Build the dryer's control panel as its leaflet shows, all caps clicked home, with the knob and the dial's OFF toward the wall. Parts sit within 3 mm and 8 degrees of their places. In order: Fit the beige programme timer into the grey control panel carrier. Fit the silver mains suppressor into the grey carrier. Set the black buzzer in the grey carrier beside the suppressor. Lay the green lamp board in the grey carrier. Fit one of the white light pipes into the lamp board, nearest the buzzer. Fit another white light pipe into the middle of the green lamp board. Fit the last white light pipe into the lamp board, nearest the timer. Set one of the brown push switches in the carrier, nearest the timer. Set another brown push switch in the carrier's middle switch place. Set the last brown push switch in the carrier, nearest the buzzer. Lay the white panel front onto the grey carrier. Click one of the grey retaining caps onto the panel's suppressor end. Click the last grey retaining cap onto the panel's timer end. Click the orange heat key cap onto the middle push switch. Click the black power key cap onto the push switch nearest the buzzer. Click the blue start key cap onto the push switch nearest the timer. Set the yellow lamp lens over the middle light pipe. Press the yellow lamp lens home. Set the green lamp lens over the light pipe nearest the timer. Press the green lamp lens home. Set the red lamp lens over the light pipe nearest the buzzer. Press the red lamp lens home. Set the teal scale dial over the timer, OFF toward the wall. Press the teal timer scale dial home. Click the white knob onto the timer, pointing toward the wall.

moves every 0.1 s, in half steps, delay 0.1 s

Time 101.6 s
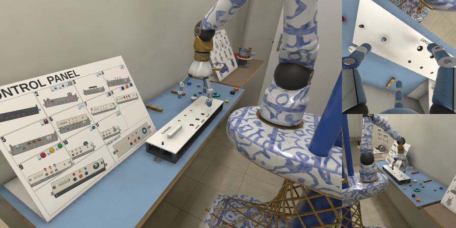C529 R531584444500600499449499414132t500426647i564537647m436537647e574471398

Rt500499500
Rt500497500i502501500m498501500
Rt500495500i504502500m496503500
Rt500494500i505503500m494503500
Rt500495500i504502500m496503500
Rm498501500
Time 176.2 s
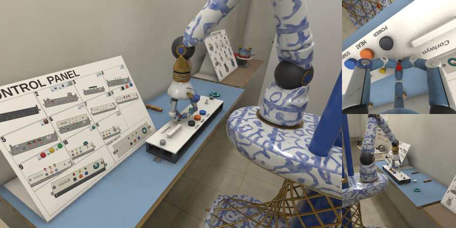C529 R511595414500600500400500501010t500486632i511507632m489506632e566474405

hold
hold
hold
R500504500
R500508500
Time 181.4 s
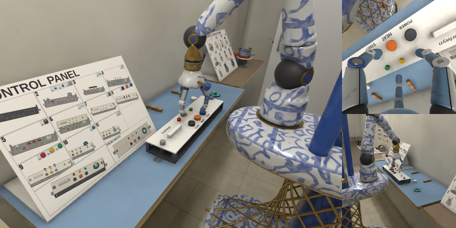C529 R521587424500600499400500501102t500441649i551529650m449529650e578468411

hold
hold
R512480524500496500500t500501500i500500499m500500499
R528462553500492500500t500511500i495497500m505497500
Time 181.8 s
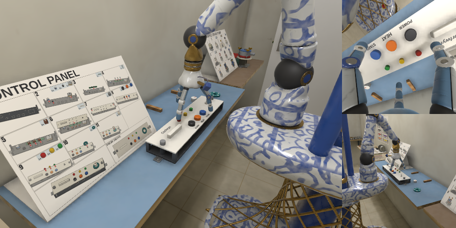C529 R521587424500600499400500501142t500418647i571541647m430541647e580468412

R547468585500490500500t500514500i490494500m510494500
R556486607500486500500i490494500m510495500
R561496615501480499500t500506499i491495499m509495499
R564498618501478499500t500504500i491495499m509495499
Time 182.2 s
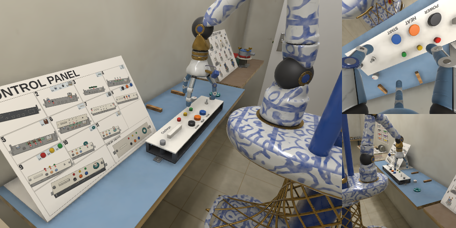C529 R529581441499600499400499493123t500432647i561535647m439535647e587466417

R564498618501478499500t500505500i491494500m509494500
R562500620501478499500t500505500i490494500m510494500e478506518
R562502620501476499500t500507500i489494500m511494500
R561502618504476499500t500508500i490494500m510494500
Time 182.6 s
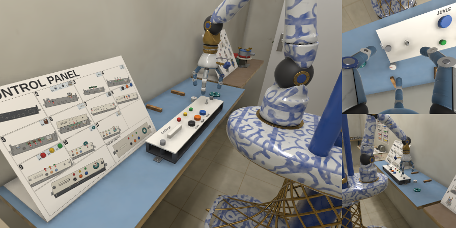C529 R544581470499600498404498473099t500439647i548528647m452528647e584467424

R564504618504478499500t500508500i491495500m509495500
R561512615501480499500t500508500i496497500m504497500
R553544601501482499500t500508500i497498500m503498500
R544574582503484500500t500505500
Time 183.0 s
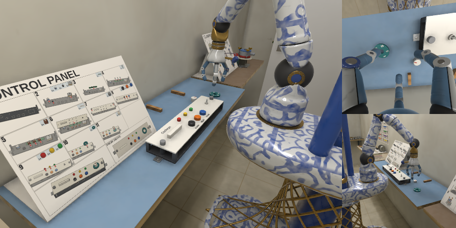C529 R555582493499600499409498460079t500448647i539522647m461522647e577470433

R525580548503488500500t500505500
R512570519503494500500t500501500e469532543
R504542504t500504500i494497499m506497499
Rt500502500i499500500m501500500
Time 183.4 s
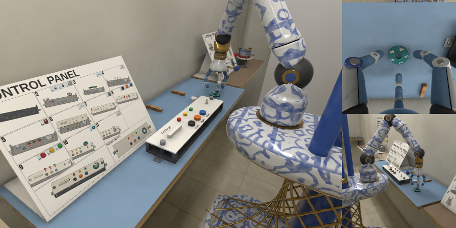C529 R561598505499600499413498451073t500454647i538522647m462522647e568479447

Rt500503500i497499500m503499500
Rt500501500i502501500m498501500
R500504500t500503500i501500500m499500500
R500518500500498500500t500502500i501500500m499500500
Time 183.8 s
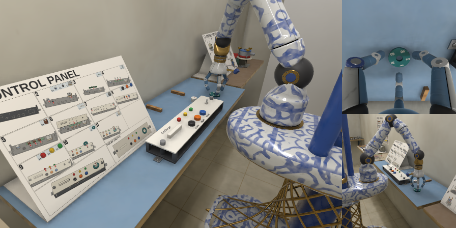C529 R561599505499600500413499452067t500457647i535520646m465520646e567479448

R499530499
R499522499
hold
Ri499500500
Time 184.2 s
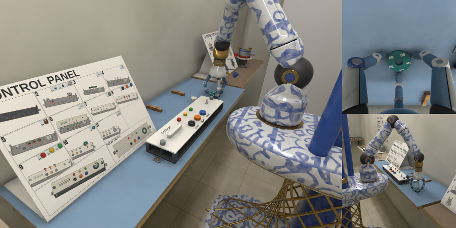C529 R561604505499600500413499451067t500459647i536521646m464520646e566481451

Rt500503500i498499500m502499500
Rt500508500i493496500m507496500
Rt500502500i499499500m502499500
Rt500504499i494497499m506497499
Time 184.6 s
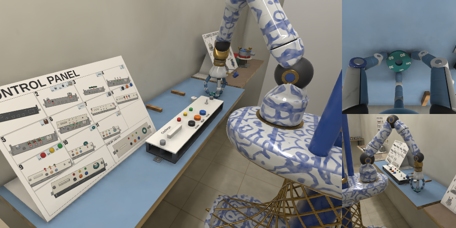C529 R561604505499600500413499451058t500464647i532518646m467518646e566481450

Rt500507498i491495498m510495498
Ri491495498m509495498
Rt500506499i493496498m507496498
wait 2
R500474500500502500500
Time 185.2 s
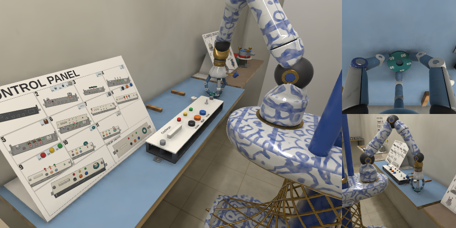C529 R561604505499600500413499451051t500467646i529517646m471517646e566481451

R499446499
R493420487500506500500
R487408471500510500500
R477422440499512499500
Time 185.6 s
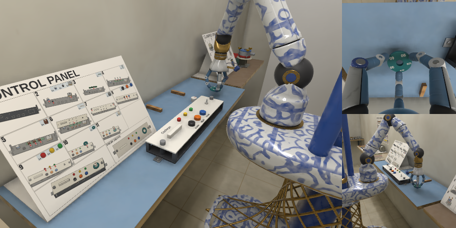C529 R561593504499600500412499453051t500467646i529517646m471517646e570476444

R466446414499516499500
R458474397499516499500
R454492389499516499500
R453500388497516500500
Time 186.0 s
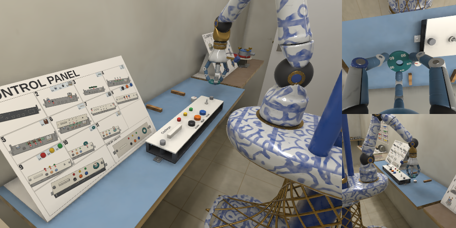C529 R554581486499600501407499463051t500467646i529517646m471517646e582468428

R456504388497514500500
R460514395497512500500
R464526405497510500500
R475540438499506501500
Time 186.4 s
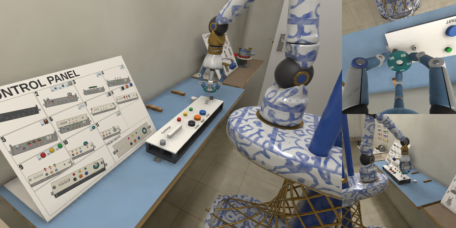C529 R544583459500600500403500474051t500467646i529517646m471517646e590465421

R489546477499502501500
R499530496
hold
R501500499
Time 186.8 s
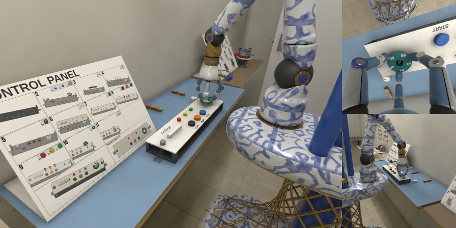C529 R542590454500600500403500476051t500467646i529517646m471517646e584467421

hold
hold
hold
R501502501
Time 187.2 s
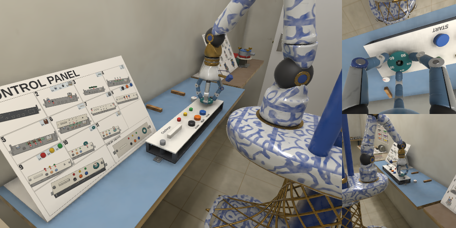C529 R542590454499600500403499476051t500467646i529517646m471517646e584467421

R501504501
R500506500
R500508500e486502494
R500506500
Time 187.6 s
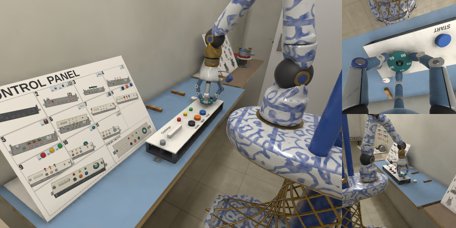C529 R542591454499600500403499476051t500467646i529517646m471517646e583467421

R500506500
hold
R500502500
hold
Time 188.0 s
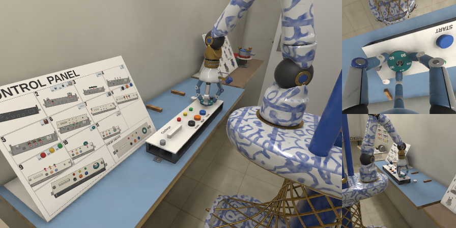C529 R542593454499600500403499476051t500467646i529517646m471517646e581467420

hold
Rt500504499i495498499m505497499
Rt500501500i498499500m502499500
Rt500499500i501500500m499500500
Rt500499500i501501500m499501500
Rt500498500i502501500m498501500
Rt500498500i502501500m498501500
Rt500495500i504502500m496502500
hold
Rt500497500i503502500m497502500
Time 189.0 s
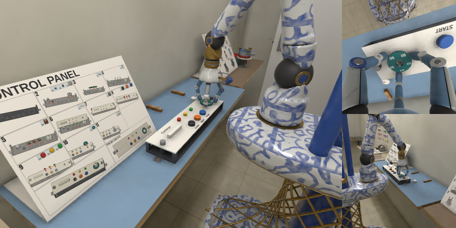C529 R542593454499600500403499476062t500461646i534519646m466519646e581467420

Rt500498500
R500498500
R497488500
R497480500
R500486500
